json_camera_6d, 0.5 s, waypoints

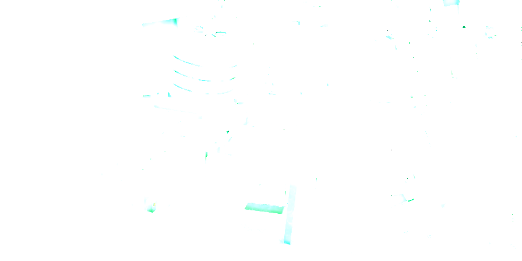R 316 -183 1102, -1 93 36, 79 -22 58, 128. L 43 19 825, 0 93 36, 90 16 -40, 17. Base. Camera 403, 1 -93 -36
{"right": {"position": [0.316, -0.183, 1.102], "rotation": [-0.618, -0.285, 0.732, 0.786, -0.218, 0.579], "gripper": 0.128}, "left": {"position": [0.043, 0.019, 0.825], "rotation": [0.427, -0.323, 0.845, 0.904, 0.157, -0.397], "gripper": 0.017}, "base": [0.000, 0.000, 0.000]}

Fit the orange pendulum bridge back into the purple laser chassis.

{"right": {"position": [0.316, -0.183, 1.102], "rotation": [-0.618, -0.285, 0.732, 0.786, -0.218, 0.579], "gripper": 0.128}, "left": {"position": [0.043, 0.020, 0.826], "rotation": [0.426, -0.324, 0.844, 0.904, 0.156, -0.397], "gripper": 0.032}, "base": [0.000, 0.000, 0.000]}
